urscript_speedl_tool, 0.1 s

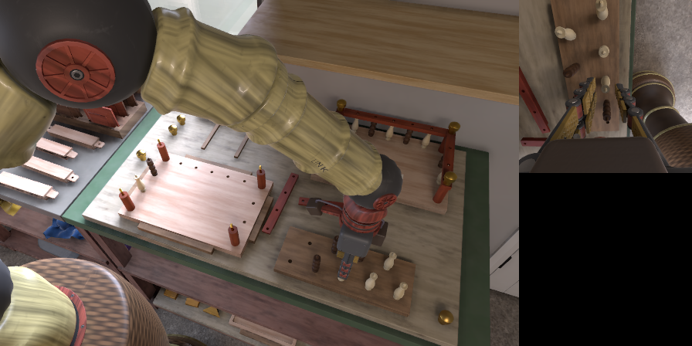R 146 704 328, 0 100 0, -36 0 -93, 32. Camera 1623, -4 77 63, 100 5 0

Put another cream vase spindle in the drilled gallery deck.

speedl(in_tool([-0.001, -0.001, 0.044, 0.00, 0.00, 0.00]), a=5)
rq_move(255)
